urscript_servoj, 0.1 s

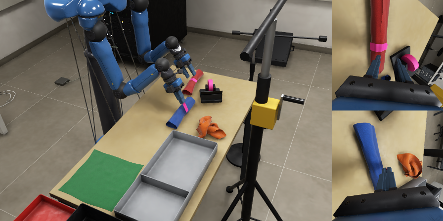R joints -11 8 125 -6 -105 98, 525 -147 99, 47 0 -88, 88 0 47, 1. L joints -19 -5 137 -10 -101 -76, 450 130 89, 53 0 -85, 85 0 53, 40. Torso joints 655. Base. Camera 1190 -1476 1165, -40 69 -60, 89 46 -6
servoj([-0.2005, 0.1440, 2.1817, -0.0973, -1.8375, 1.7179]) # right
rq_move(251) # right
servoj([-0.3288, -0.0873, 2.3885, -0.1764, -1.7697, -1.3231]) # left
rq_move(146) # left
set_torso([0.655])
set_base([0.000, 0.000, 0.0000])

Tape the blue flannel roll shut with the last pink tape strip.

servoj([-0.2126, 0.0814, 2.2487, -0.1136, -1.7653, 1.7253]) # right
rq_move(255) # right
servoj([-0.3294, -0.0877, 2.3893, -0.1769, -1.7700, -1.3228]) # left
set_base([0.000, 0.000, -0.0001])
